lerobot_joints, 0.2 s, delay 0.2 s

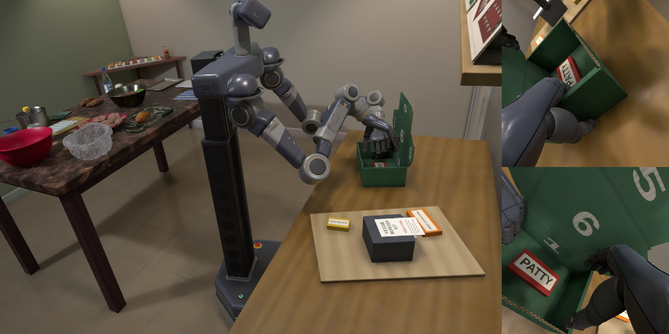R joints 12 54 -53 99 15 -105 34, 523 -64 137, 3 -20 -98, 99 14 0, 86, tips 15 -3 125, 21 97 125, 4 98 126, -13 98 122, -28 98 105. L joints 17 39 -23 72 54 -97 -74, 523 114 17, 5 -4 -100, -3 100 -4, 6, tips 16 -41 124, 21 -62 125, 4 -62 125, -13 -62 121, -28 -63 109. Torso joints 600. Base. Camera 417 -1291 752, -27 83 -48, 96 24 -11
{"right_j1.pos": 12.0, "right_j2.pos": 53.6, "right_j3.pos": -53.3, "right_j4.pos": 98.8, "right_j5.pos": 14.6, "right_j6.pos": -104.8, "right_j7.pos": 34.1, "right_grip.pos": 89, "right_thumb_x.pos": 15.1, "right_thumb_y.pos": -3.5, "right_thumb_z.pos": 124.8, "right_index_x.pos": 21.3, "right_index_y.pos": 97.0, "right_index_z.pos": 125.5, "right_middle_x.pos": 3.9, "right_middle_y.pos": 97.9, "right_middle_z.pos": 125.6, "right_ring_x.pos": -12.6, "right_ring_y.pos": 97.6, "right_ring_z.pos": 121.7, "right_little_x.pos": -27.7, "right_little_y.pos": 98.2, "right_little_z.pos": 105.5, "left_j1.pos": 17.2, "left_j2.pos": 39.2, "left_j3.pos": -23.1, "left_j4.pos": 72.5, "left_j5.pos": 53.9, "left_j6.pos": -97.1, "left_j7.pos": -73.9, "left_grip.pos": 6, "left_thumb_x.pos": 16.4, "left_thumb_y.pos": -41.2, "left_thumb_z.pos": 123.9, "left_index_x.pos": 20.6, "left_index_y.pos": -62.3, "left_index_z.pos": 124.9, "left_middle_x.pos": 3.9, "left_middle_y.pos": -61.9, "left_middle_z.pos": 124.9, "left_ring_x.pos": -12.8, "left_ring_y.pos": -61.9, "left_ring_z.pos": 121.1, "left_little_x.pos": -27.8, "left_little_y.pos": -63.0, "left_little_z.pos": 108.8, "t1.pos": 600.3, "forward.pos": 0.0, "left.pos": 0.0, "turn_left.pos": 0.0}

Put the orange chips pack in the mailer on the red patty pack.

{"right_j1.pos": 29.4, "right_j2.pos": 49.1, "right_j3.pos": -50.4, "right_j4.pos": 104.1, "right_j5.pos": 22.9, "right_j6.pos": -98.9, "right_j7.pos": 19.7, "right_grip.pos": 90, "right_thumb_x.pos": 15.0, "right_thumb_y.pos": -3.8, "right_thumb_z.pos": 124.8, "right_index_x.pos": 21.3, "right_index_y.pos": 97.2, "right_index_z.pos": 125.5, "right_middle_x.pos": 4.0, "right_middle_y.pos": 98.6, "right_middle_z.pos": 125.7, "right_ring_x.pos": -12.6, "right_ring_y.pos": 97.1, "right_ring_z.pos": 121.6, "right_little_x.pos": -27.9, "right_little_y.pos": 98.5, "right_little_z.pos": 105.3, "left_j1.pos": 17.2, "left_j2.pos": 38.9, "left_j3.pos": -23.3, "left_j4.pos": 72.0, "left_j5.pos": 53.4, "left_j6.pos": -96.7, "left_j7.pos": -74.3, "left_grip.pos": 0, "left_thumb_x.pos": 16.5, "left_thumb_y.pos": -44.3, "left_thumb_z.pos": 123.1, "left_index_x.pos": 20.6, "left_index_y.pos": -60.4, "left_index_z.pos": 124.7, "left_middle_x.pos": 3.9, "left_middle_y.pos": -60.6, "left_middle_z.pos": 124.6, "left_ring_x.pos": -12.5, "left_ring_y.pos": -61.0, "left_ring_z.pos": 121.2, "left_little_x.pos": -27.9, "left_little_y.pos": -63.0, "left_little_z.pos": 108.8, "t1.pos": 600.2, "forward.pos": 0.0, "left.pos": 0.1, "turn_left.pos": 0.0}
